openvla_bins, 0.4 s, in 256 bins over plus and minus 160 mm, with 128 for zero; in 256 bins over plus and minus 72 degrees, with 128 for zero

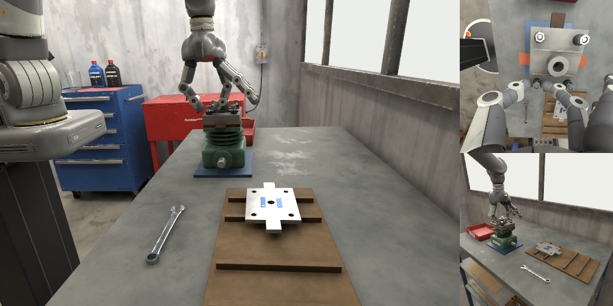R -58 -130 700, 4 94 35, 100 -1 -10, 23, tips 0 -24 176, 30 124 157, 0 22 178, -30 124 157. Camera 308, -5 -94 -35

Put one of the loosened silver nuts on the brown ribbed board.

128 128 128 128 128 128 16 128 135 128 128 128 128 128 122 128 128 128 128
